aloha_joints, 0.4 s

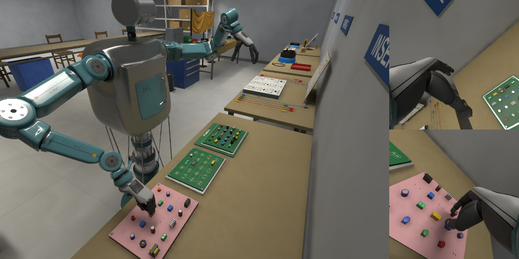R joints 31 82 -68 113 18 -33 73, 396 -406 60, 4 0 -100, 100 -2 4, 11, tips 15 29 124, 15 65 126, 6 43 74. L joints 78 60 -33 109 70 -105 34, 471 349 448, 0 0 -100, -100 0 0, 96, tips 15 12 123, 21 -106 124, 4 -106 125. Torso joints 386. Base. Camera 754 -714 682, -40 75 -53, 88 48 1
[1.365, 1.043, -0.569, 1.902, 1.215, -1.831, 0.591, 1.00, 0.015, 0.012, 0.123, 0.021, -0.106, 0.124, 0.004, -0.106, 0.125, 0.548, 1.425, -1.188, 1.968, 0.309, -0.576, 1.268, 0.11, 0.015, 0.029, 0.124, 0.015, 0.065, 0.126, 0.006, 0.043, 0.074, 0.386, 0.000, 0.000, 0.000]

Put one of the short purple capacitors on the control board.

[1.366, 1.043, -0.570, 1.902, 1.214, -1.831, 0.591, 1.00, 0.015, 0.012, 0.123, 0.021, -0.106, 0.124, 0.004, -0.106, 0.125, 0.535, 1.465, -1.217, 1.732, 0.457, -0.305, 1.099, 0.11, 0.015, 0.029, 0.124, 0.015, 0.065, 0.126, 0.006, 0.043, 0.074, 0.386, 0.000, 0.000, 0.000]
